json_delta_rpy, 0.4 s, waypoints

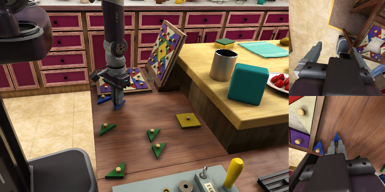R 337 -176 30, 1 0 -100, 42 -91 1, 12. L 450 283 196, 1 0 -100, 0 -100 0, 94. Base. Camera 132 -820 502, 37 74 -55, 91 -42 5

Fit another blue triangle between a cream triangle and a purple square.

{"right": {"position": {"x": 8.3, "y": 29.1, "z": 34.7}, "rotation": {"roll": 0.0, "pitch": -0.1, "yaw": -1.1}, "grip": 0.00}, "left": {"position": {"x": -0.2, "y": -0.1, "z": 0.2}}, "base": {"forward": -0.2, "left": 0.0, "turn_left": 0.0}}
